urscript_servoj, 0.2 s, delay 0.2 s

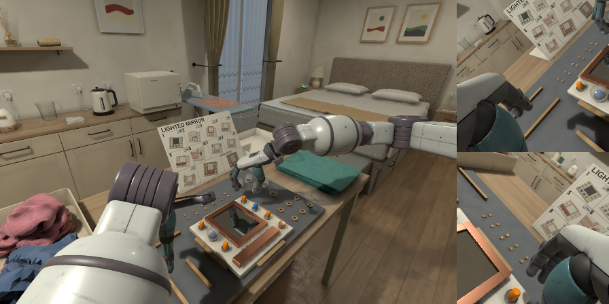R joints 93 49 -79 110 51 -60 43, 737 -115 93, 2 1 -100, 92 40 2, 51, tips 22 22 153, 33 93 154, 9 94 154. L joints 61 61 -32 123 59 -77 27, 648 277 171, 0 0 -100, -94 34 0, 119, tips 21 12 152, 30 -128 154, 6 -128 154. Torso joints 476. Base. Camera 259 440 599, 65 -62 -44, -68 -73 2
servoj([1.6284, 0.8518, -1.3834, 1.9221, 0.8904, -1.0502, 0.7572]) # right
rq_move(146) # right
set_thumb([0.022, 0.022, 0.153]) # right
set_index([0.033, 0.093, 0.154]) # right
set_middle([0.009, 0.094, 0.154]) # right
servoj([1.0628, 1.0644, -0.5533, 2.1508, 1.0211, -1.3370, 0.4659]) # left
rq_move(0) # left
set_thumb([0.021, 0.012, 0.152]) # left
set_index([0.030, -0.128, 0.154]) # left
set_middle([0.006, -0.128, 0.154]) # left
set_torso([0.476])
set_base([0.000, 0.000, 0.0000])

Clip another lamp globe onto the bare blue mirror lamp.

servoj([1.6124, 0.9428, -1.3716, 1.8634, 0.8983, -1.0106, 0.7539]) # right
set_thumb([0.022, 0.022, 0.152]) # right
set_middle([0.008, 0.094, 0.154]) # right
servoj([1.0620, 1.0640, -0.5544, 2.1494, 1.0201, -1.3370, 0.4652]) # left
set_thumb([0.022, 0.012, 0.152]) # left
set_base([0.000, 0.000, -0.0002])
